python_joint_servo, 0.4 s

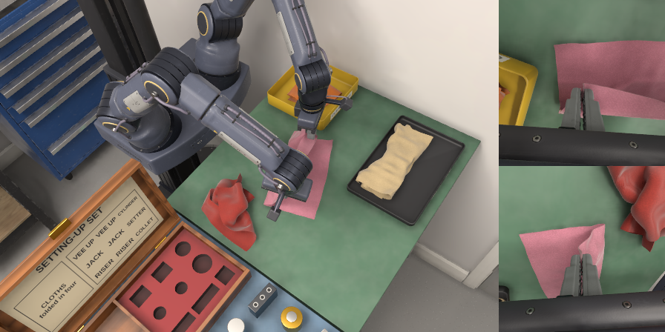R joints -22 51 -23 73 10 75 73, 517 -108 92, -27 18 -95, -92 -35 19, 2. L joints -21 38 -4 99 -22 51 49, 464 97 81, 0 0 -100, 30 -95 0, 3. Torso joints 525. Camera 889 -548 1091, -41 38 -83, 78 62 -10
right.servo_j([-0.380, 0.895, -0.406, 1.273, 0.178, 1.309, 1.282])
right.gripper.move(0.002)
left.servo_j([-0.359, 0.662, -0.077, 1.732, -0.376, 0.887, 0.856])
left.gripper.move(0.003)
torso.move(0.525)

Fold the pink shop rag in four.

right.servo_j([-0.329, 1.076, -0.383, 1.009, 0.162, 1.478, 1.256])
right.gripper.move(0.000)
left.servo_j([-0.338, 0.719, -0.097, 1.692, -0.366, 0.860, 0.885])
left.gripper.move(0.000)
